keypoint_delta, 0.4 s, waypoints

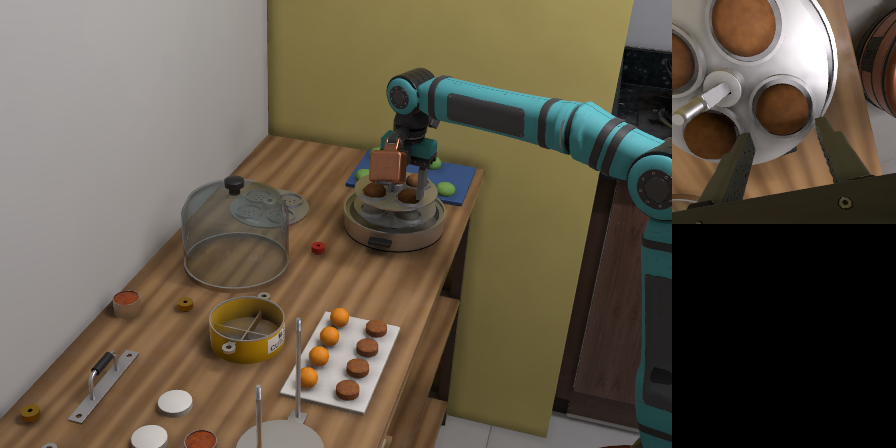R 174 889 1676, 0 100 0, 90 0 -44, 57. Camera 1019, 1 50 86, 100 -3 0

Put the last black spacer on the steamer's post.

R442493412500501499495501490
